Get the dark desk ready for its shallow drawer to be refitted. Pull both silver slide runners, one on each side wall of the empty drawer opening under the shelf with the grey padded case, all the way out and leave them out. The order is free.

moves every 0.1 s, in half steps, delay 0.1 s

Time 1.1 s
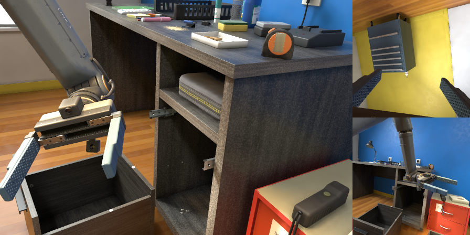C525 R465562329510507401596473507128e403469379

hold
R505504509506502500500
R513512523517506501495
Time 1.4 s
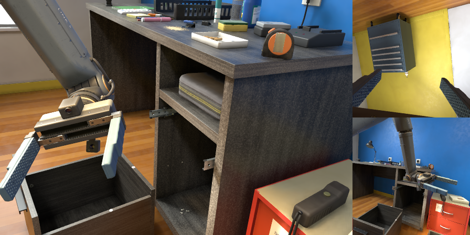C525 R465563330509509401596473507128e402469379

R525522545531514501500
R535534568544518501493
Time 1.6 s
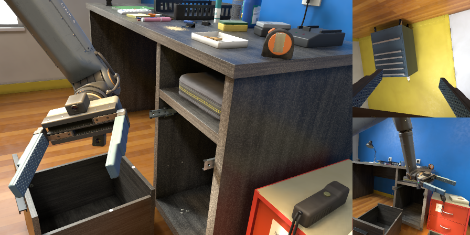C525 R468565334504520402596474499123e402469380

R543538583552520498500
R547538590557520494490
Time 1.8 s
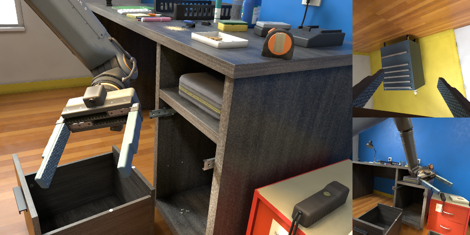C525 R472569343497538407596475487116e403470381

R550536593557520491500
R550534593556518490489
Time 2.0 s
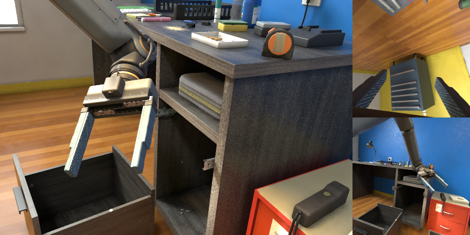C525 R478573354492556418594476474106e404471381

R551534594557518486500
R552532596556518481489
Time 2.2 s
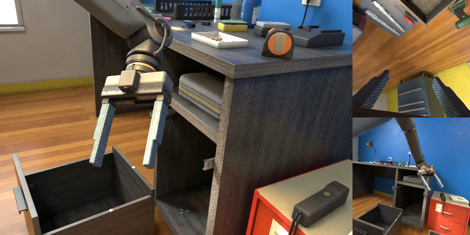C525 R483576364490572432590478463095e405471380

R554532597555518480500
R554532595553520478489
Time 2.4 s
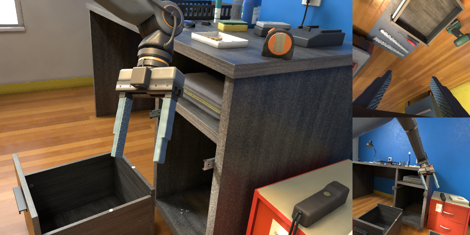C525 R489580375491585448586480453084e406472380

R555532593552520474500
R555530590551520473491
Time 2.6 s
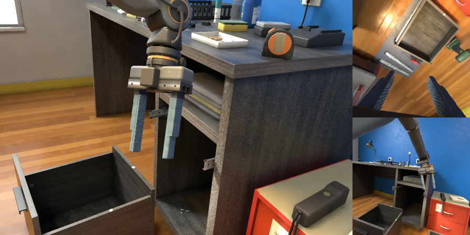C525 R495583385496594466580483443073e407472379

R553528587549522471500
R554530583548524470494
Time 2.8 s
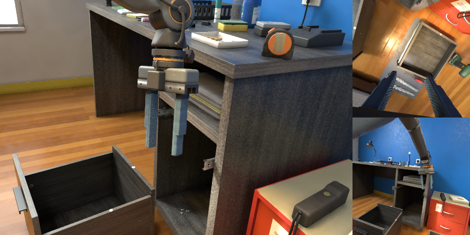C525 R501586395504599483574486434064e407472377

R554530578545524467500
R553532573544526465497
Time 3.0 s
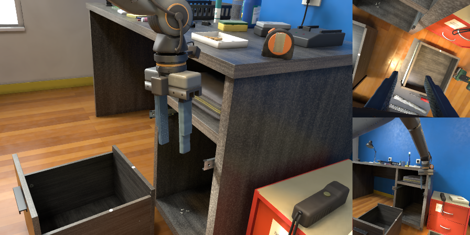C525 R507589404514599499566490425058e406471376

R548530565541526468500
R543530550537524469500
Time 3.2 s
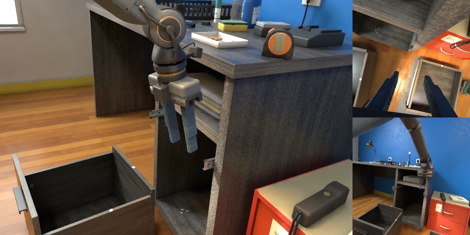C525 R512593411526596512557494418055e406471376

R534524537528520474500
R520516522518514481500
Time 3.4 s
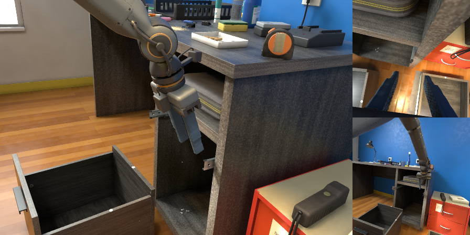C525 R516595415537591519550498413055e406471376

R509510510509508489500
R503506503504504496500
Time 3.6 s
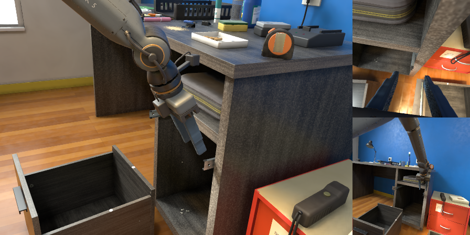C525 R518596417541589521547499412055e406471376

hold
hold
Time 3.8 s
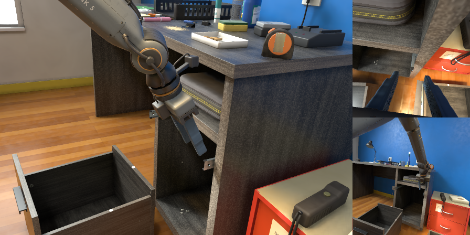C525 R518597417542588522547500411055e406471376

R500502500
R506512500
